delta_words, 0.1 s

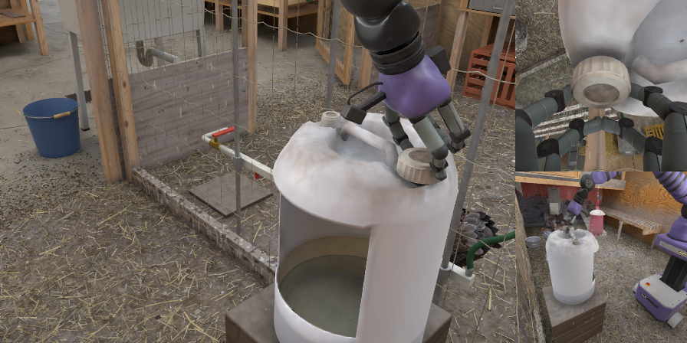R 239 293 583, 47 87 14, -30 1 95, 54, tips 18 -35 146, 18 35 146, -18 5 137, -18 -5 137. Camera 1057, 0 49 87, 100 0 0

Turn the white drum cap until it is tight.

R left 3 up 2 away 1 cw 6 tipleft 1 close 15t500532490i500457484m500491498r500508498
